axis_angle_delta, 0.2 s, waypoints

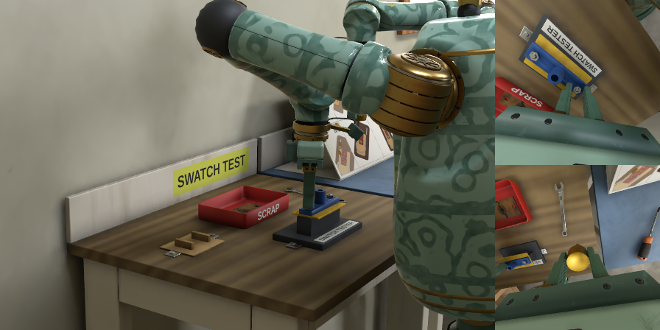R 406 -287 1061, 1 1 -100, 0 -100 -1, 37. L 351 17 941, 1 0 -100, -48 88 0, 21. Base. Camera -387 1345 1387, 54 -81 -24, -83 -56 1

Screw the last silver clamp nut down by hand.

right position: 0.0 0.0 0.1; gripper: 3.2
left position: -0.1 -0.1 0.0; rotation: 0.06 0.14 -0.99 0.4; gripper: 0.0
base: 0.0 0.0 0.0
